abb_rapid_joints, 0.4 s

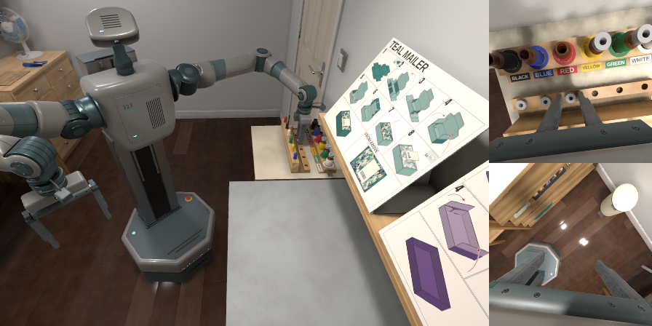R joints -25 120 31 127 -66 76 -132, 436 -372 235, 0 0 -100, 0 -100 0, 128. L joints 59 88 -69 100 87 -81 60, 447 634 35, 0 0 -100, 75 -66 0, 39. Torso joints 648. Base. Camera 1061 -334 856, -55 51 -66, 68 73 0
T_ROB_R: MoveAbsJ [-24.7,120.4,31.2,126.8,-65.8,76.2,-131.6], vmax, fine, tool0;
T_ROB_R: g_MoveTo 128.0;
T_ROB_L: MoveAbsJ [59.1,88.4,-68.7,99.8,87.3,-80.6,60.0], vmax, fine, tool0;
T_ROB_L: g_MoveTo 39.3;
Set_torso [647.6];
Set_base [0.0,0.0,0.0];

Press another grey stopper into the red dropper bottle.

T_ROB_L: MoveAbsJ [59.0,88.4,-68.7,99.8,87.4,-80.6,60.0], vmax, fine, tool0;
T_ROB_L: g_MoveTo 0.3;
Set_base [-0.1,0.1,0.0];
